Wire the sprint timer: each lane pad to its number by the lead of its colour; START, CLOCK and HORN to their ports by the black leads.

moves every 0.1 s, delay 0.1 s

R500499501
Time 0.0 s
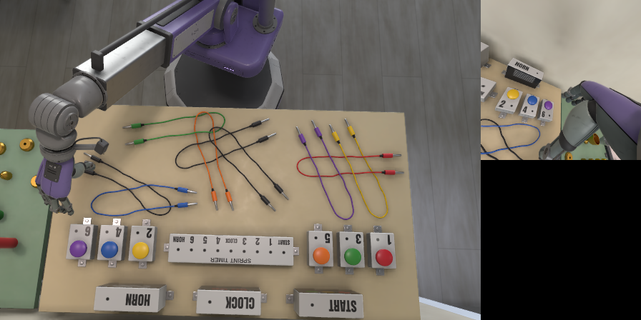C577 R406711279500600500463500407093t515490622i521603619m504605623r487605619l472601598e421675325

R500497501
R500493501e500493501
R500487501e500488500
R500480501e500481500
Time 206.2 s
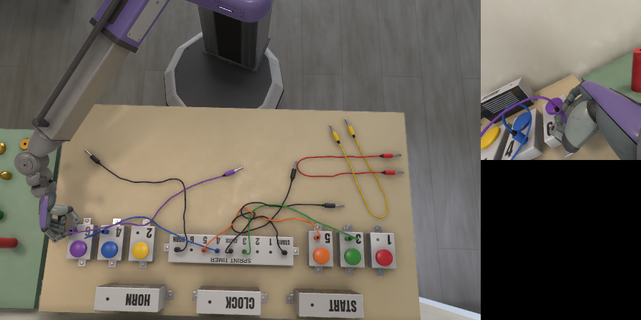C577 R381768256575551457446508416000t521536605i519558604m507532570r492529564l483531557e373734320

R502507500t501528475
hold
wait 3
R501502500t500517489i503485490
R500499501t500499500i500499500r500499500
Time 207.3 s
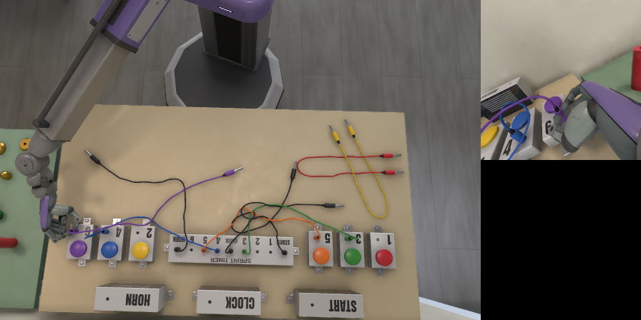C577 R381769256575551457446508416000t522535605i519559603m507532570r493529564l483531557e372735320

R499496501t500495501i499505501m500500501r500500501l500500501
R498492502t498493501i499508502m500501508r499501505l500499505
R496488503t497494500m500502509r499501506l500500508
R495484504t497499498i499503501m499502509l500501505
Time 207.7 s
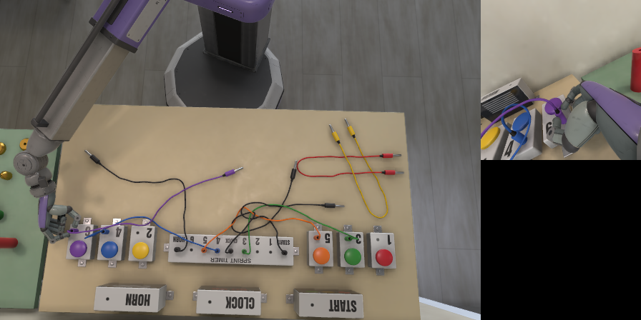C577 R381767256575551457446509416006t520529606i518566605m507533575r492529568l483530560e372734320

R495481504i499500500m499503508r500500506l500502508
R496479504m499502507r500500505
R497481503t499501500i500499500m500501503r500501504l500501506
R497484503m500501503r499501502l500501502
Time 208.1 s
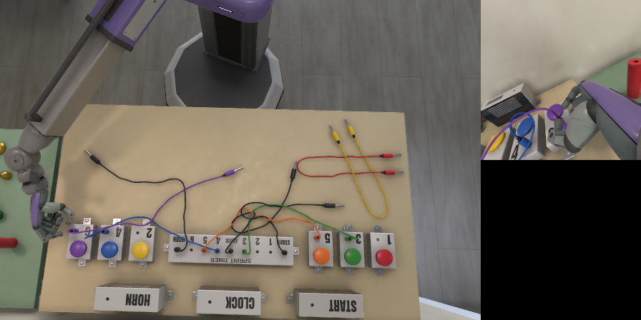C577 R379760257575551457446509416008t518529604i518567605m506535584r492530576l482531568e371728322

R498491502r499501502l500501502
hold
hold
R504490502500500503500t500498500i500502500
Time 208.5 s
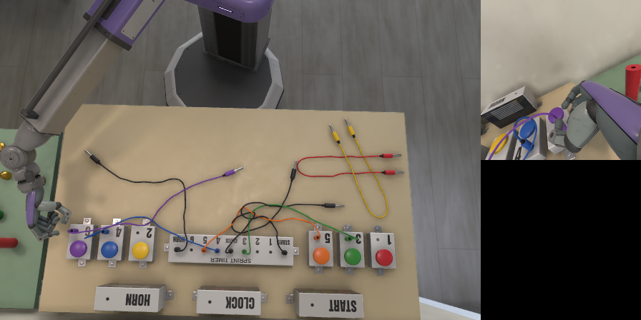C577 R378757258575551457446509416007t517529604i518567605m506536586r491531578l482532570e370724322

R510481504500499507500t499494500i499505500
R522474509501497511500i499506500
R533474513501495512500
R548475518501494512500t500498500
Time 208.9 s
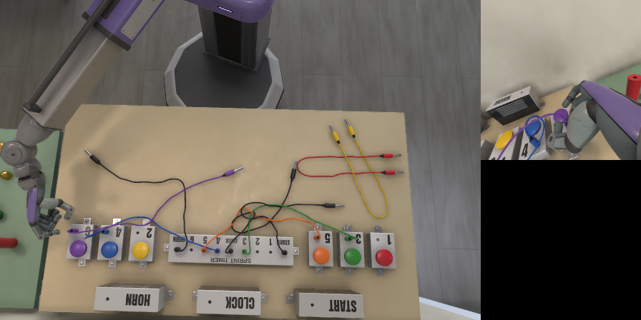C577 R384750260570559460448504415015t517524604i517572605m506536587r491531578l482532570e375718324

R558479522500493512500
R565484525500492511500
R566488526500491510500
R566492525501491509500
